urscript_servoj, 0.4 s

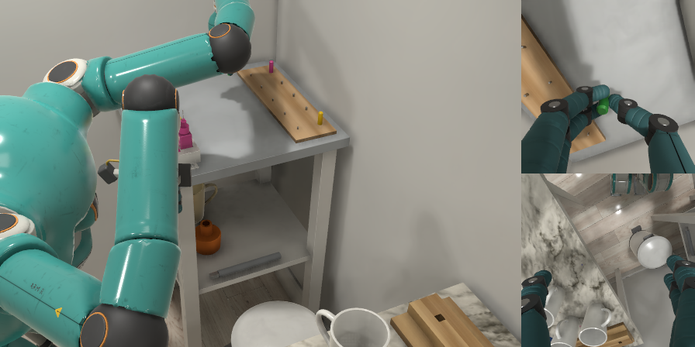R joints 123 75 -37 127 130 -115 4, 331 -184 191, 0 0 -100, 0 100 0, 126, tips 0 -75 146, 12 74 147, -12 74 147. L joints 139 25 93 102 -108 -96 -104, 395 525 107, 2 0 -100, -99 10 -2, 0, tips 0 8 145, 12 -7 146, -12 -9 147. Torso joints 312. Base. Camera 467 -889 847, 1 80 -60, 100 0 2
servoj([2.1532, 1.3011, -0.6494, 2.2200, 2.2707, -2.0057, 0.0739]) # right
rq_move(0) # right
set_thumb([0.000, -0.075, 0.146]) # right
set_index([0.012, 0.074, 0.147]) # right
set_middle([-0.012, 0.074, 0.147]) # right
servoj([2.4313, 0.4296, 1.6174, 1.7809, -1.8894, -1.6798, -1.8223]) # left
rq_move(255) # left
set_thumb([0.000, 0.008, 0.145]) # left
set_index([0.012, -0.007, 0.146]) # left
set_middle([-0.012, -0.009, 0.147]) # left
set_torso([0.312])
set_base([0.000, 0.000, 0.0000])

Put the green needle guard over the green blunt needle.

servoj([2.4759, 0.3227, 1.4703, 2.0639, -2.0252, -1.7194, -1.8086]) # left
set_thumb([0.000, 0.002, 0.143]) # left
set_index([0.012, -0.004, 0.145]) # left
set_middle([-0.012, -0.003, 0.145]) # left
set_base([0.000, 0.000, -0.0001])
